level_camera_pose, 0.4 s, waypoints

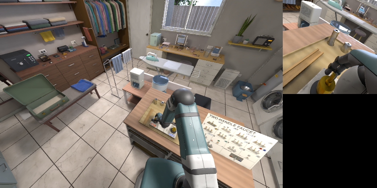R 146 865 484, -29 95 10, 33 0 94, 47, tips 14 16 125, 24 78 125, 6 78 125. Base. Camera 941, 0 71 70, 100 0 0
R537716371471595510533500594047t500500500i500500500m500500500 B500500500

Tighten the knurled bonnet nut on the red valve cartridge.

R536716371486599502511500599047
